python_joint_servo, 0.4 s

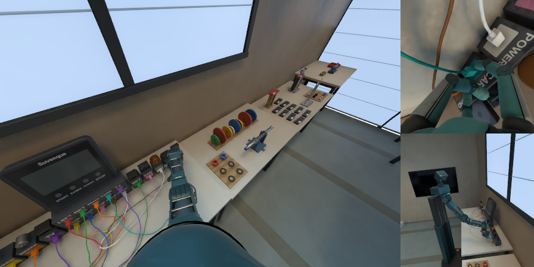R joints -8 34 49 -1 -83 -26, 631 114 35, 53 35 -77, 64 44 64, 36, tips 0 30 107, 22 13 152, -21 12 151. Torso joints 831. Base. Head -8 45. Camera 110 -12 848, 70 -10 -71, -14 -99 0
arm.servo_j([-0.135, 0.599, 0.852, -0.013, -1.453, -0.455])
arm.gripper.move(0.036)
arm.move_thumb(0.000, 0.030, 0.107)
arm.move_index(0.022, 0.013, 0.152)
arm.move_middle(-0.021, 0.012, 0.151)
torso.move(0.831)
base.move(0.000, 0.000, 0.000)
head.move(-0.145, 0.790)

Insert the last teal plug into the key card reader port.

arm.servo_j([-0.121, 0.520, 0.990, -0.014, -1.506, -0.469])
arm.gripper.move(0.040)
arm.move_thumb(0.000, 0.029, 0.106)
arm.move_middle(-0.025, 0.014, 0.152)
